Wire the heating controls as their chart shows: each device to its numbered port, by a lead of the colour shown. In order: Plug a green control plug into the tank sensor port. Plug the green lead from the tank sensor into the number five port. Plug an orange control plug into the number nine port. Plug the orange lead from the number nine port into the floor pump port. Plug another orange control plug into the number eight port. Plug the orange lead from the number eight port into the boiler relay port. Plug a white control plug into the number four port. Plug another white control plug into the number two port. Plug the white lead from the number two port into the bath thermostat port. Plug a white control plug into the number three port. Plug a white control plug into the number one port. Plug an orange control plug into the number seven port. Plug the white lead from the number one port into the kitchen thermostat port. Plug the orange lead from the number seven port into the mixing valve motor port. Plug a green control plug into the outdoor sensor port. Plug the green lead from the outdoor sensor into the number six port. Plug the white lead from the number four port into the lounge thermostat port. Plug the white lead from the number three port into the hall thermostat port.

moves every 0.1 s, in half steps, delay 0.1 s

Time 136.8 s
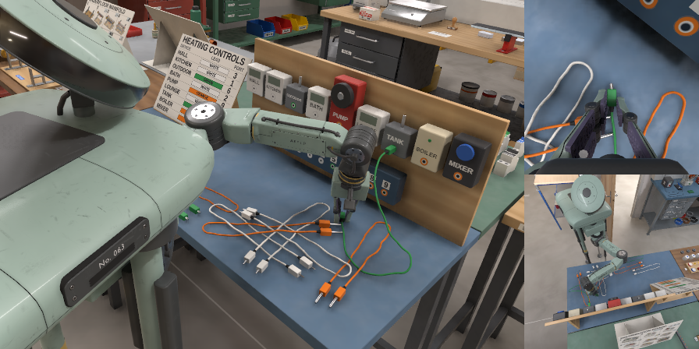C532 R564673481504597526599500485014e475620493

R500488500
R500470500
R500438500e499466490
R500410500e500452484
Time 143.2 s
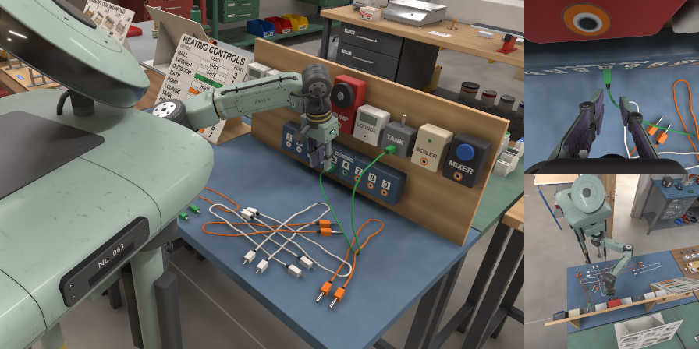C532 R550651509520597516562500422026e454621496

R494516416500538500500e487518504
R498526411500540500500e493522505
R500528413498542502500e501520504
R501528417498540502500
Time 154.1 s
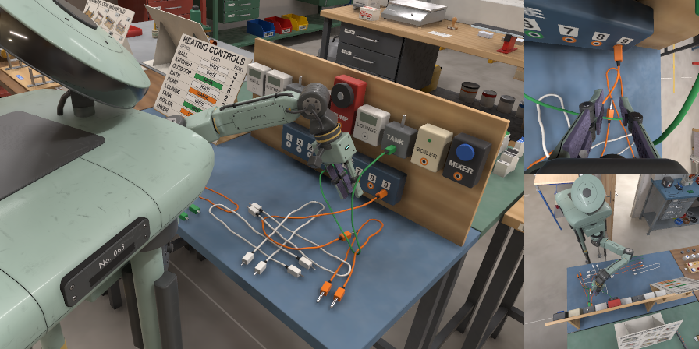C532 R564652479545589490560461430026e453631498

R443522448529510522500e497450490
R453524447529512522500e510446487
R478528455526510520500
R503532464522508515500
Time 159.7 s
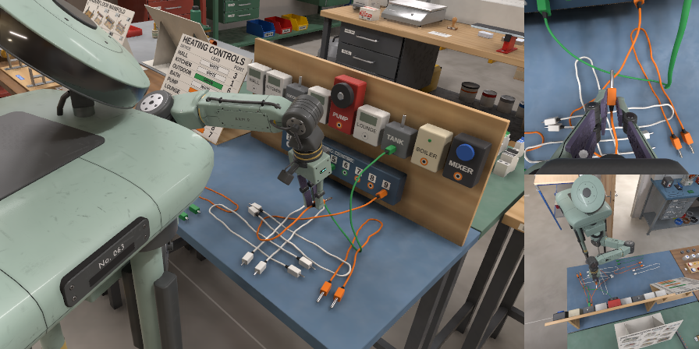C532 R543652471523596518562500422014e448615494

R504426583502492500500
R507428582502492500500
R506426584502492498500
R508428584502492498500e512470488
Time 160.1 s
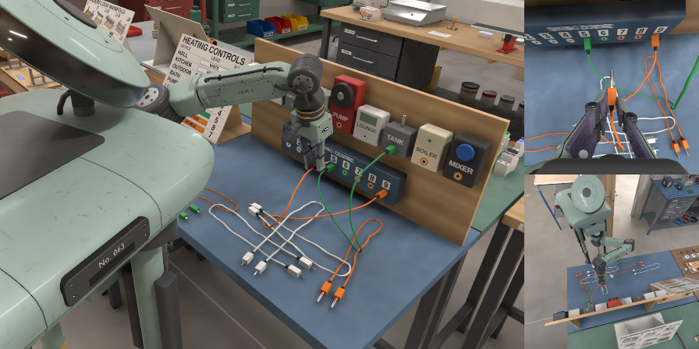C532 R543636489522596519566500425014e447611493

R511436580502494498500e518470486
R513456568502494500500
R515480553502494500500
R517498537
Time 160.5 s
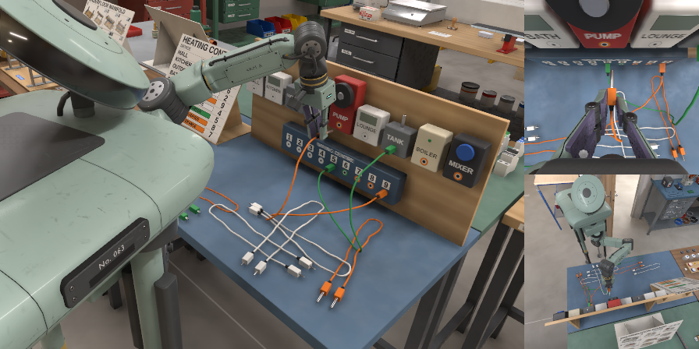C532 R546624505522596520570499428014e450606490

R516506527
R512506518
R508506513
R505502509
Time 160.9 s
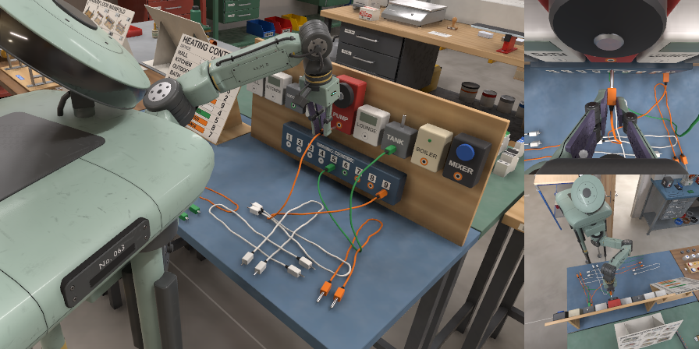C532 R548625510521595521570500429014e454606491

hold
R502500500
hold
hold
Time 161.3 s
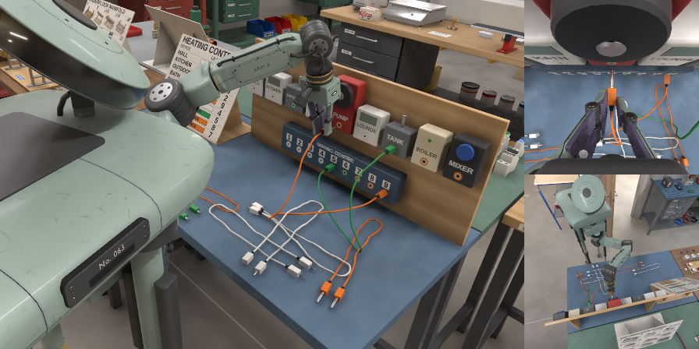C532 R549625511521595521570500429014e455606491

hold
R502500502
R503498505
R507498507
R509498507500498500500
R511498510
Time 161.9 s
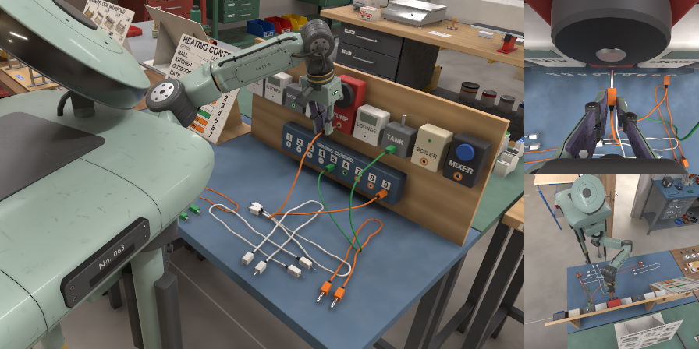C532 R550625512521595521570500429014e456606491

R510500512
R512500514
R514500512
R514500512e513492496
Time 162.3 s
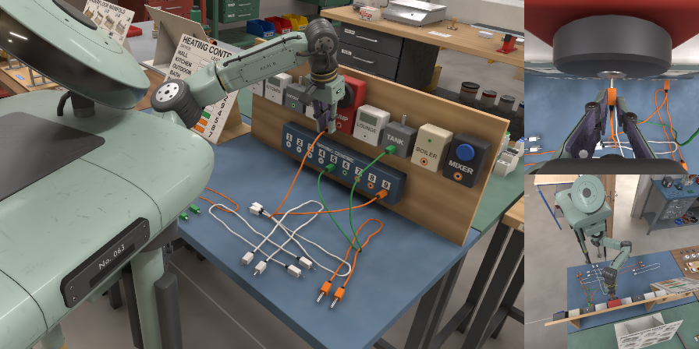C532 R552625514521595521571500430014e459606491

R514500514
R516500514
R516500516
R520502519
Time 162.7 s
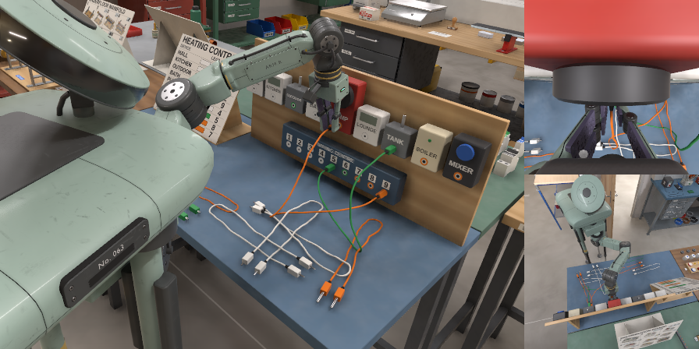C532 R554625517520596521571500430014e462605490

R520502517
R514502512
hold
R509502507
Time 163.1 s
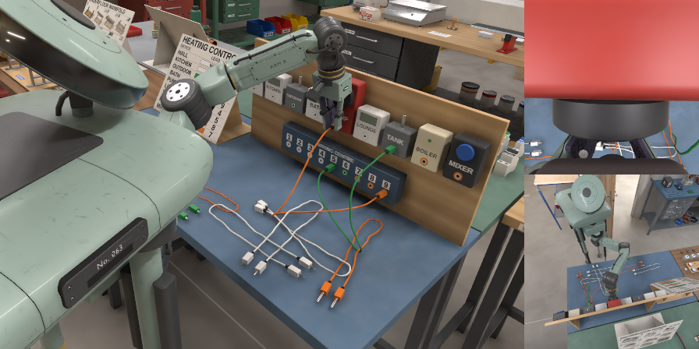C532 R556625518520596521571500430014e465606489

R505502505
R502502502
R500502500
R500500498
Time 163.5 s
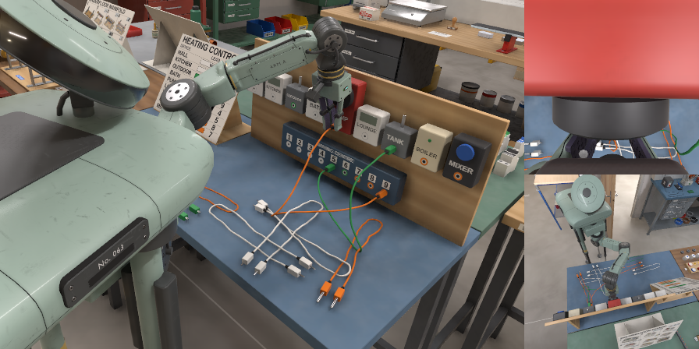C532 R556625518520596521571500430014e464606490

R500500498
hold
hold
R500500498500500500514
R500500498500500500512
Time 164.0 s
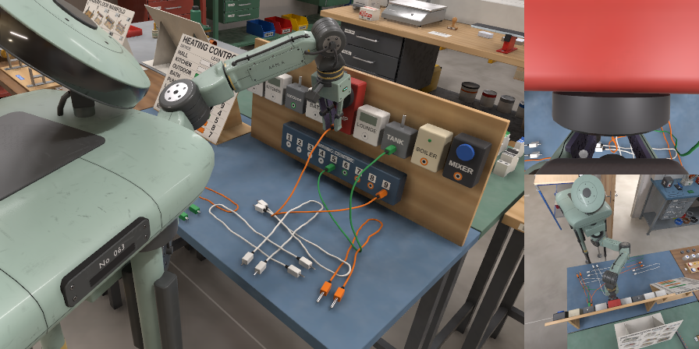C532 R556625518521595522571500430014e463606490

hold
hold
hold
hold
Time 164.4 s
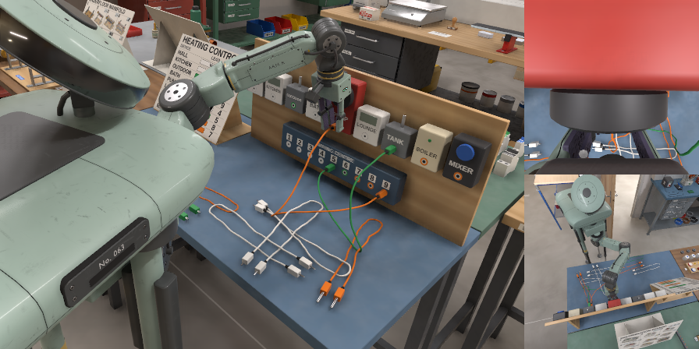C532 R556625518521595522571500430026e463606490

R498498500
R496496497
R489486490500502500500
R479472479500504500500
R473466464500518500500
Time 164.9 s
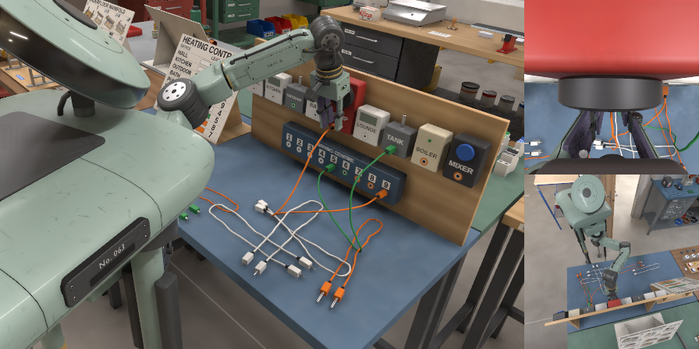C532 R555623517521595521570500429026e462605490

R473470446498540502500e468494500
R481488431498558502500
R494508416500568502500
R501524407500572502500
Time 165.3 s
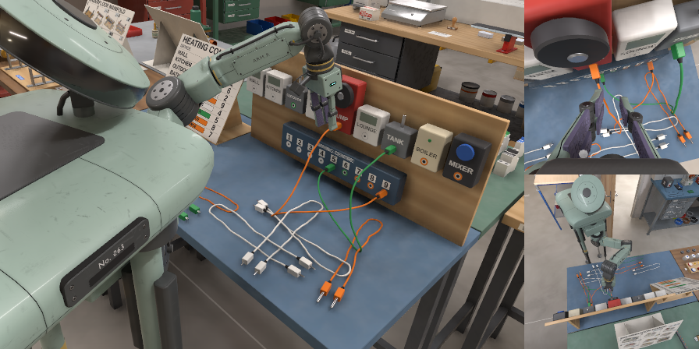C532 R550618504527595514545500411026e456605490

R505532404498574502500e504538517
R507534406498572502500e512536514
R507534404498574502500e519534511
R506534402500576502500e516516504
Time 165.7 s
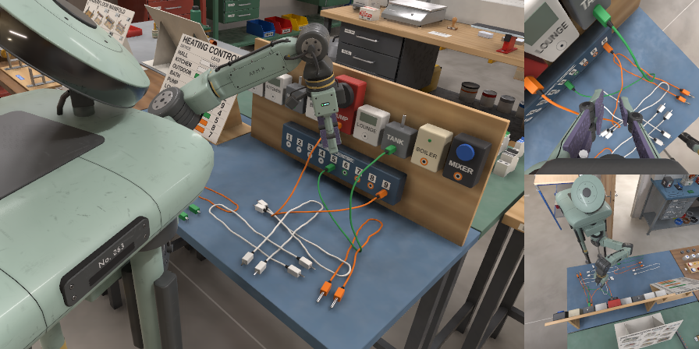C532 R551625484529596499493501400026e456612493

R505532404500572502500e522514503
R506534402500572502500e536524505
R508542402498572502500e538518501
R505548404500572502500e537510497
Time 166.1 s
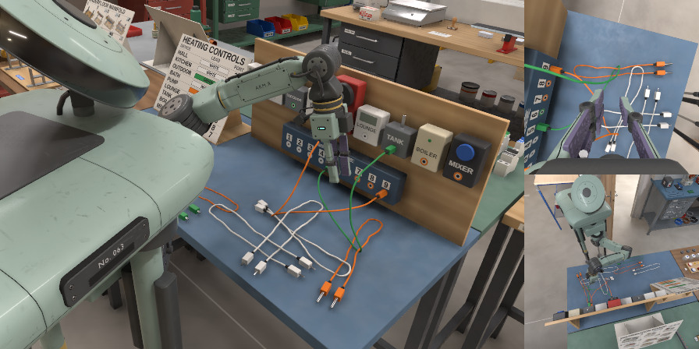C532 R552632463523596485443501418026e461617494

R505550406500572502500e545520498
R505554410500574502500e559534498
R504556414500574502500e565540495
R503554418500570500500e558524490
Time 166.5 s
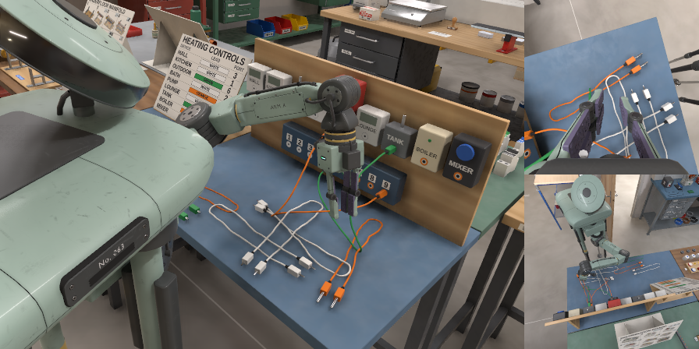C532 R553643443511596476408500460026e471621494

R503554418500570500500e557508484
R505554422500572500500e563516481
R504556426500574500500e570528477
R504550442500566500500e558520478
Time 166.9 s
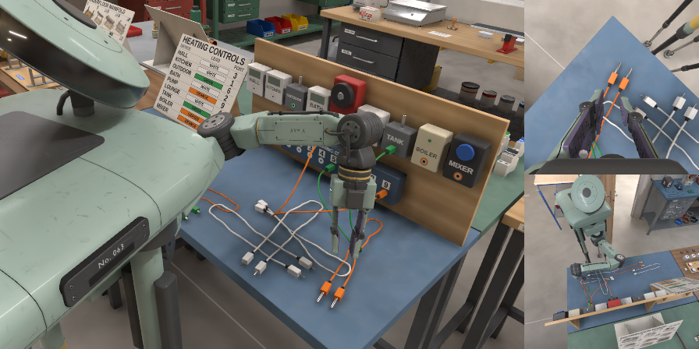C532 R554655426497596474401500512026e484626491

R501540464500556500500e535498483
R500530484500538500500e518496490
R501522496500518498500
R500518500
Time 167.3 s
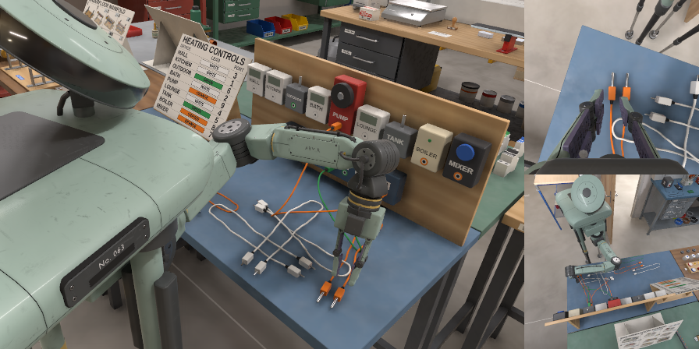C532 R555663419488597477411500546026e493627487

R500512502
R500508500
R502504500
hold
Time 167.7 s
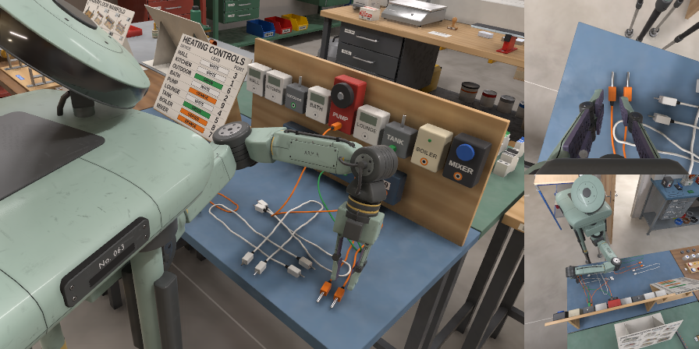C532 R555666419488597477412500547026e493629488

hold
hold
R500504500500500500496
R500508500
R500514498500502502500
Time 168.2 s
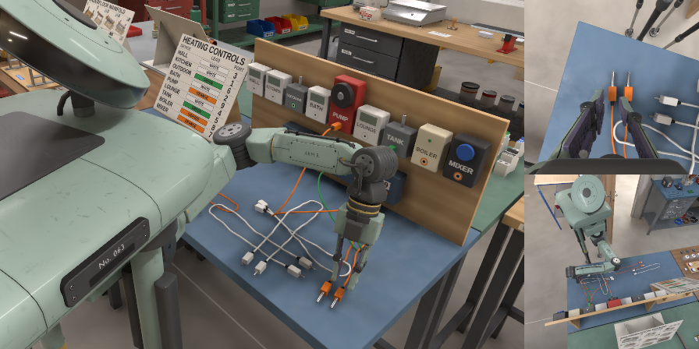C532 R555666419488597477411500547022e493629488

R502520498
R502524498500502500500
R500524500
R500520500
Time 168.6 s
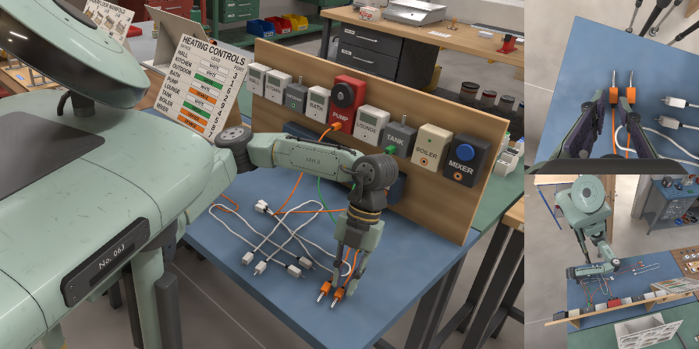C532 R555671419487597477412500548022e494632488

R500514500
R500508500e496494501
Re498492500
hold
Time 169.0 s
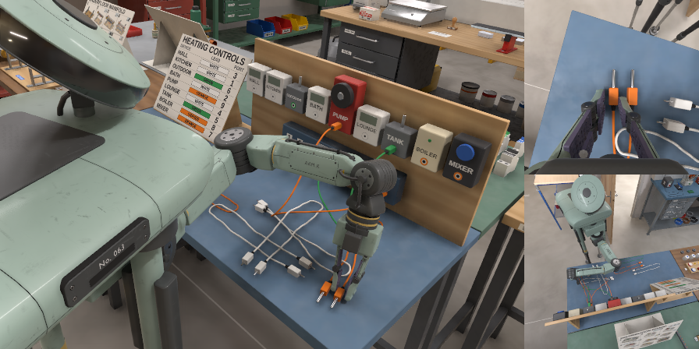C532 R555673419488597477412500548022e494633488

R500500500500500500478
hold
R500502500
hold
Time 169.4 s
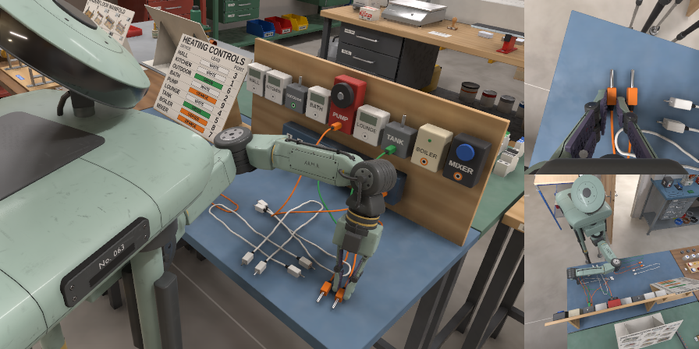C532 R555673419488597477412500548015e494633488

hold
hold
hold
hold
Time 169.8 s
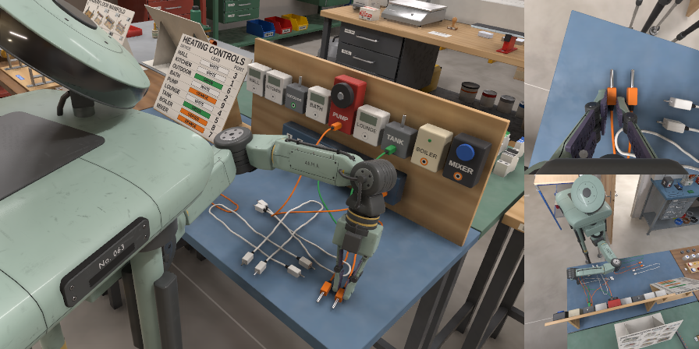C532 R555673419488597477412500548014e494633488

hold
hold
R500490502
R497474504500498500500
R495446509502490500500
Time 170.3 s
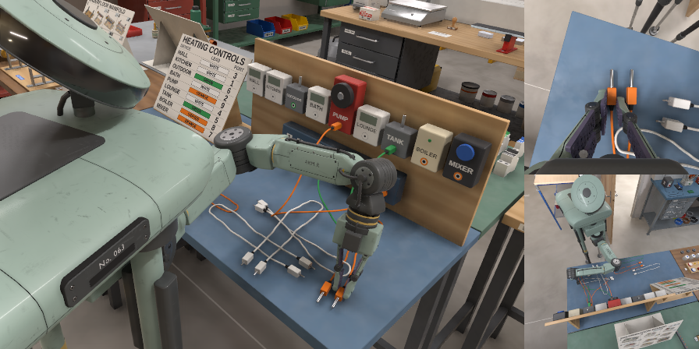C532 R555672419488597477412500548014e494633488

R492426517502478502500e482456501
R488430531501456506500e462452509
R484446542501438508500e445456515
R479466552501430508500e431466519
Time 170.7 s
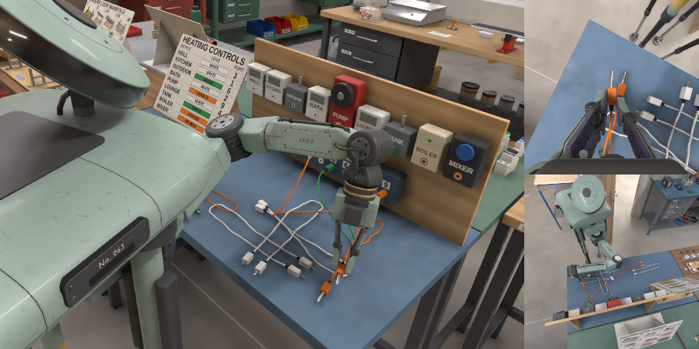C532 R553658424491597476403497525014e489625489

R476478559501430510500e423472519
R475486563499430510500e423480517
R475488565499428508500e417480515
R475490565497428508500e416482510
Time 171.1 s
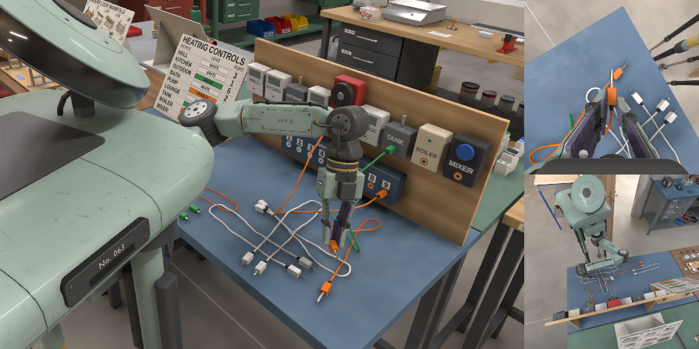C532 R548653437498596473404491473014e473619493

R475490565495430507500e421482505
R477490565495430507500e421482501
R477490565495430507500e422482497
R487492567493430507500e432484495
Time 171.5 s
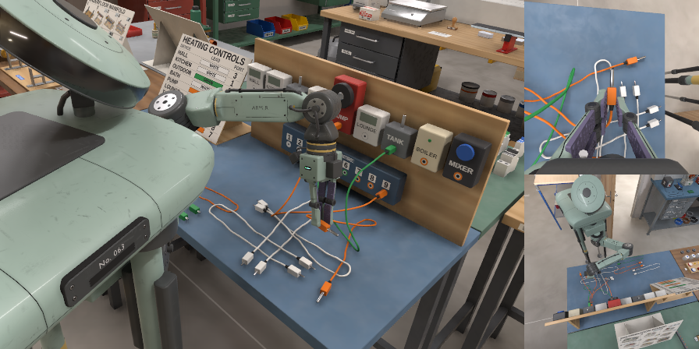C532 R542651451508595471432484429014e455615494

R499494566493430505500e446490494
R517498563494430503500e471510502
R532502559494428501500e488510502
R545506555492430501500e496492497
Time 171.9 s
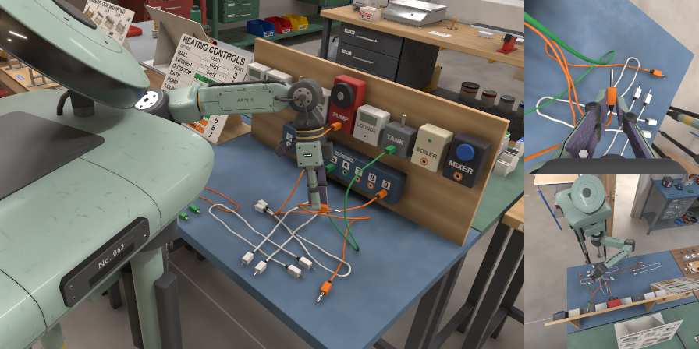C532 R543650465520594473477477405014e444614493

R549506553492428501500e501484494
R552506550492430497500e510504501
R554506550494430497500e512504502
R555508552493428495500e518504502
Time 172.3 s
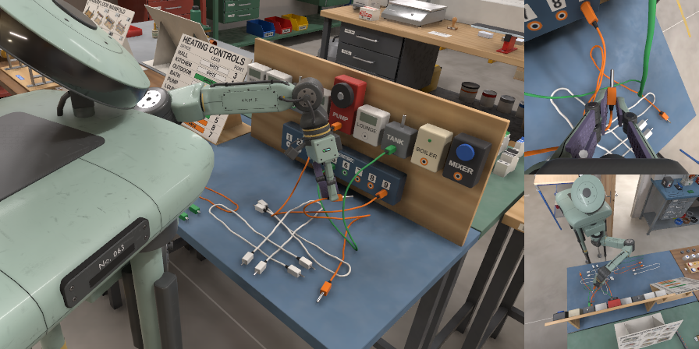C532 R554651476533593481528471408014e445613493

R554510548495432495500e520508505
R551516539497446495500
R542520530499464496500
R533520521
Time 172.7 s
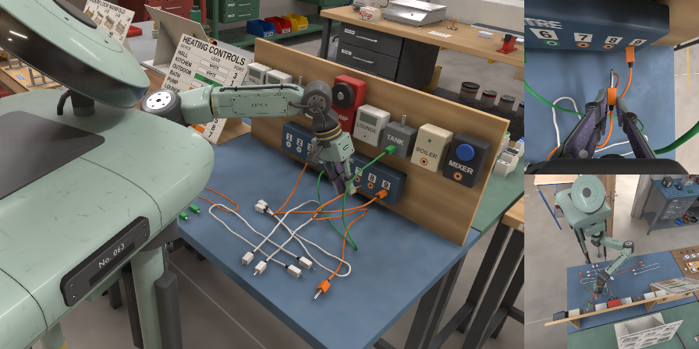C532 R565654486540591493563467430014e450614494

R524516514500494498500
R519512509
R514508504
R508506503
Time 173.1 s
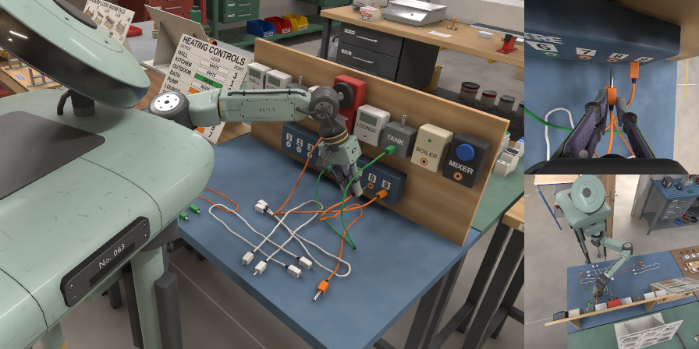C532 R570657489542591495566466433014e454615494

hold
hold
hold
R504500503
R505500505
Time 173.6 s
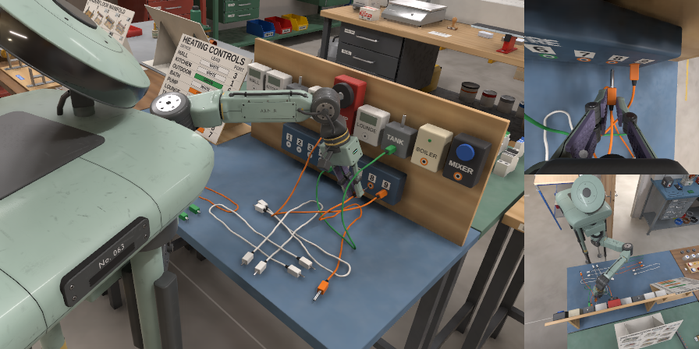C532 R570658489542591495566466433014e455616495

R507500507498498502500
R509500509
R510500512
R510500512500498500500
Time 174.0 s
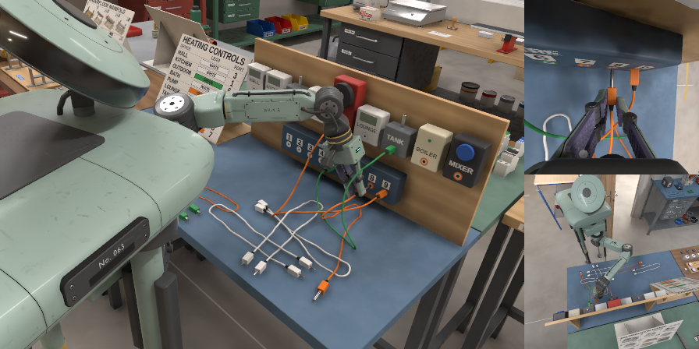C532 R572658491541591495567466434014e457616495

R512500512
R516502514e512498498
R514502514e512498498
R514502514e516500498
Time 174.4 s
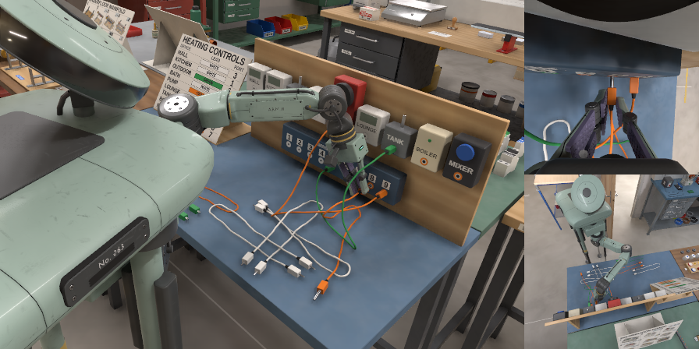C532 R575658493541591495567466435014e460616494

R516502514
R516502516
R520504519
R518504519
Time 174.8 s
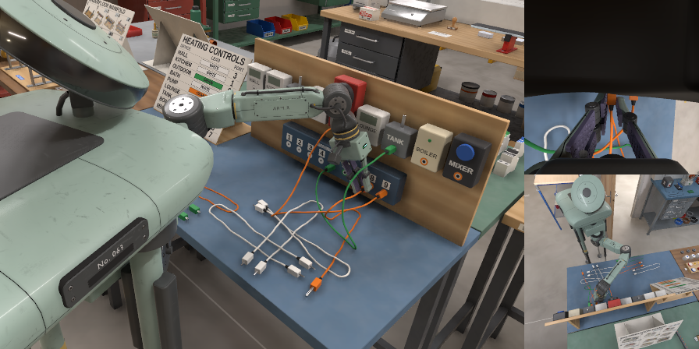C532 R577658496541591494568466435014e463617494

R514502514
hold
R509504509
R505504507
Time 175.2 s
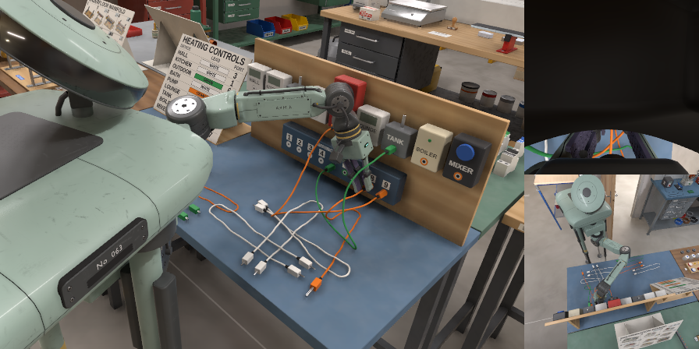C532 R578658496540591494568466435014e465617494

R504504503
R500502500
R500502500
hold
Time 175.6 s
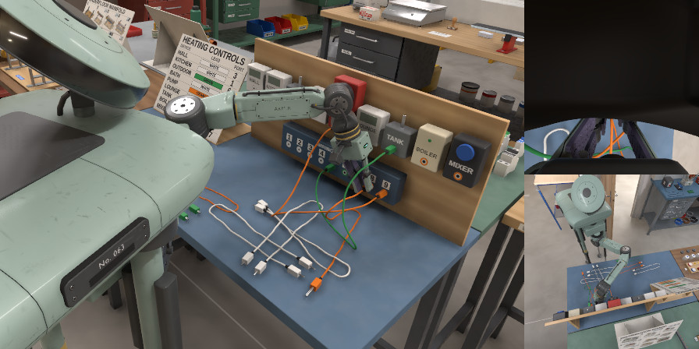C532 R578658496541591495567466435014e464617494

hold
hold
R500502500500500500514
R500502500500500500512
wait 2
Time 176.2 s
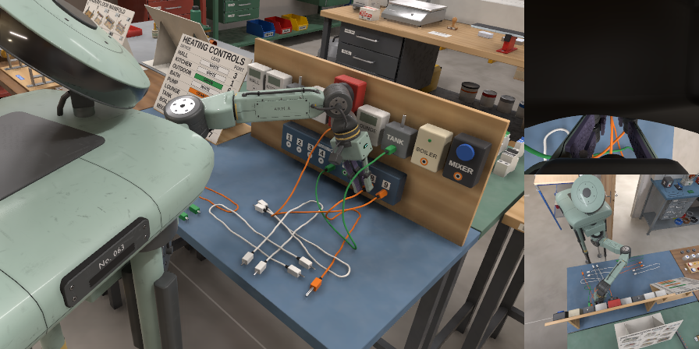C532 R578658496541591495567466435018e463617494

hold
hold
hold
R498496500
R490490497
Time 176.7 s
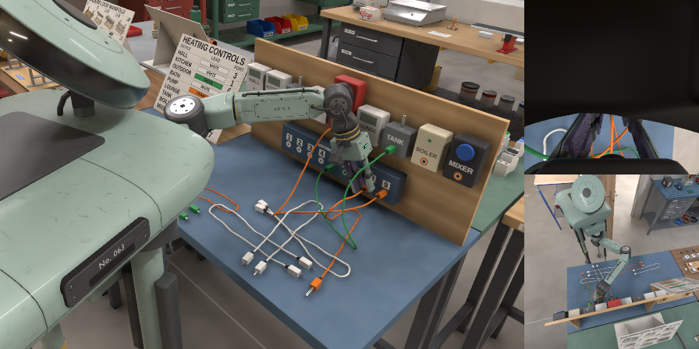C532 R578658496541591495567466435026e463617494

R475476488500506500500
R458464480502516502500e466482497
R448460470504538503500e468488500
R443466462505560505500e475502503
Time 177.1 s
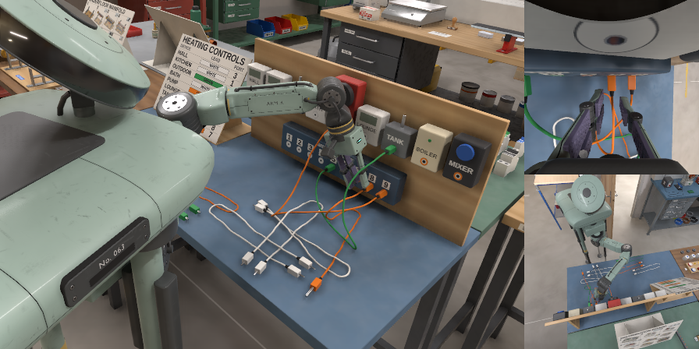C532 R571652493540591492562467429026e459615494

R444480456507572505500e485516506
R446488452508574503500e491520507
R447492446508578503500e495518505
R449496444508576503500e499516504
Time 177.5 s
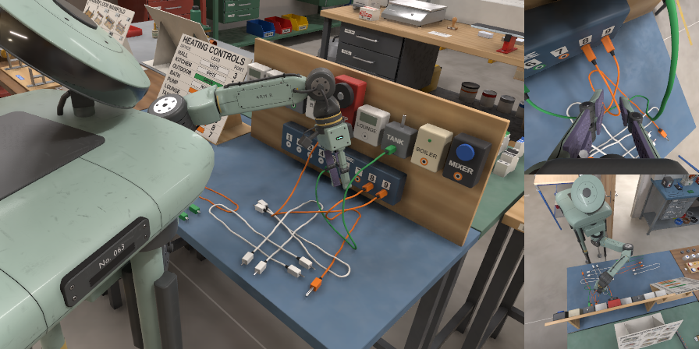C532 R559648483531593479519473406026e454617495

R447498444508576501500e499520506
R447498446508576499500e499520506
R449498444508576499500e505518505
R454500439508576499500e512518504
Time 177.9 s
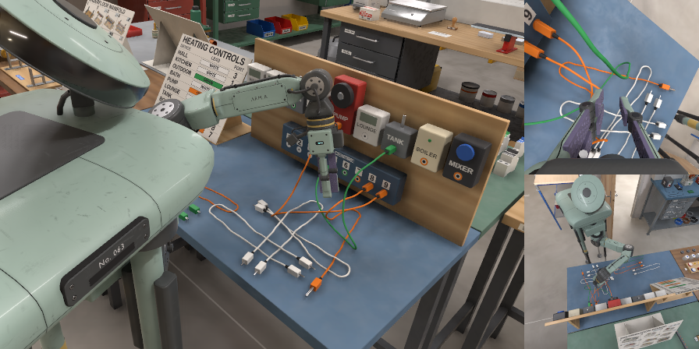C532 R548647471518595472466480408026e453621496

R464506436506574497500e518514502
R475510432505576495500e519490497
R488516430505576495500e531492496
R498520429505574495500e541488494
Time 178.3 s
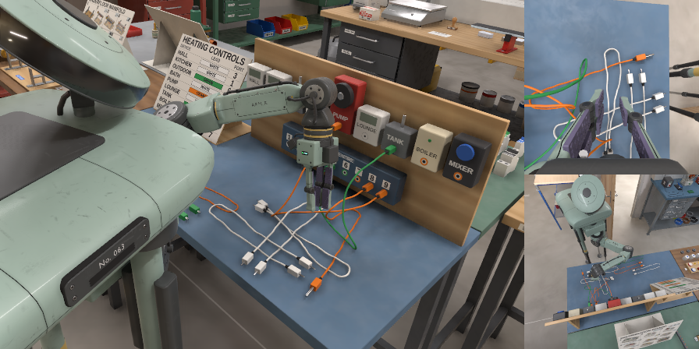C532 R542648458505596472422486439026e456622496

R504522428503576494500e547490493
R504520430501574492500e553502493
R503520432499572492500e557516494
R505522432499574492500e552498489
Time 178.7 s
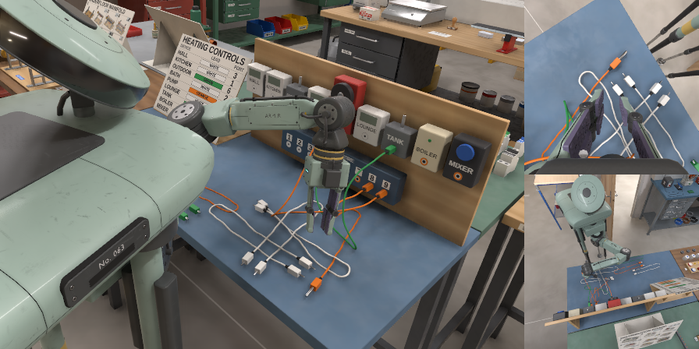C532 R542653442495596474401492490026e466621495

R507524434497574492500e552498487
R505526436497572492500e558514488
R503530452497558494500e550528491
R502532468497542495500
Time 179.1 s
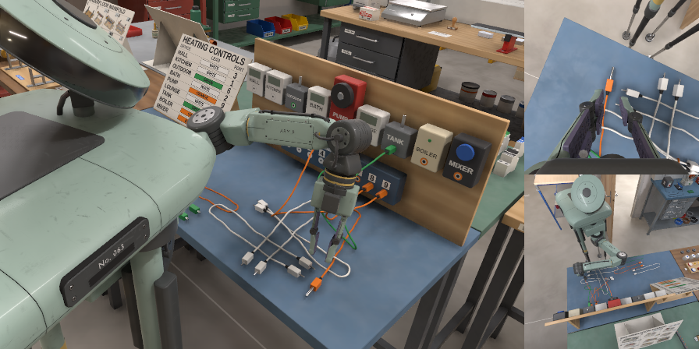C532 R543658429488597477409498542026e478623493

R501528482498524498500
R501524494
R500518500
R500514502
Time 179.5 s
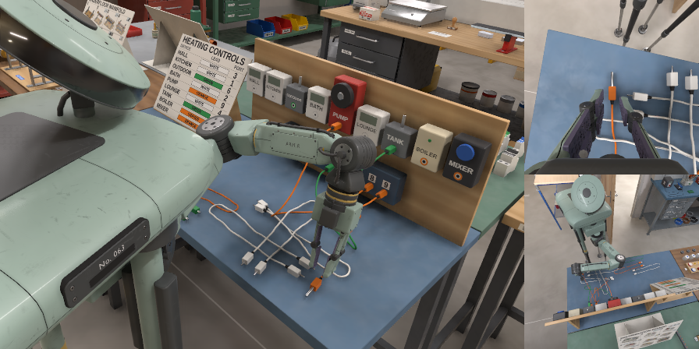C532 R543664425485597479416500555026e483628492

R500508500
R500504500
hold
hold
R500504500
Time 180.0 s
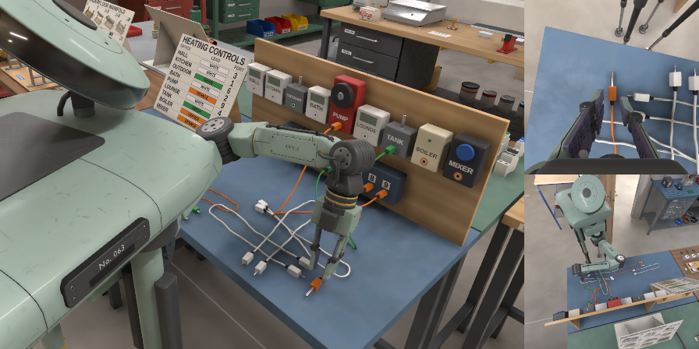C532 R543666425486597479416500555026e483629492

R500508500
R498514500498500500500
R498520500
R498524500e495510503
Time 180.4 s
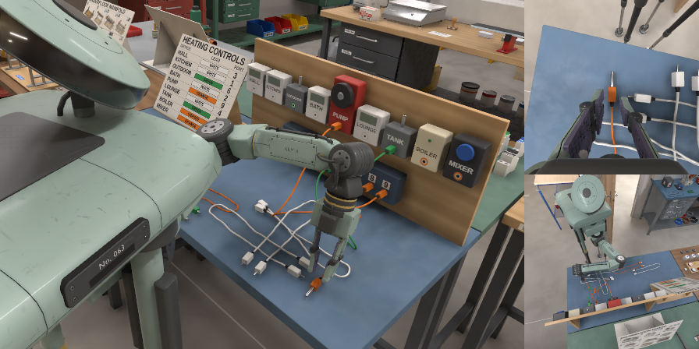C532 R543668425486596478416500554026e483630493

R500524500e498506502
R500520500e498508502
R500516500e498506502
hold
